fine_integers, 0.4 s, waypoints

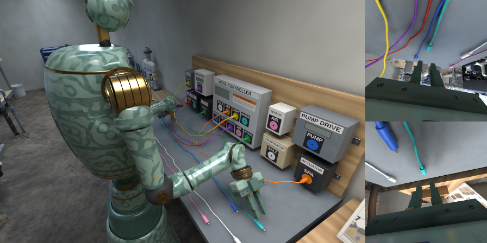R 356 -469 65, 0 -70 -71, 100 1 -1, 20. L 342 378 68, -2 71 -70, -100 -1 2, 20. Base. Camera -37 -734 655, 38 79 -48, 89 -46 -6
35614,-46926,6450,17559,17785,-7326,2048,34184,37811,6770,-17658,17625,7604,2006,0,0,0

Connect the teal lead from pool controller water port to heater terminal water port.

35637,-46938,5710,17469,17856,-7289,2048,34159,37682,5910,-17563,17696,7562,1706,-11,-1,0
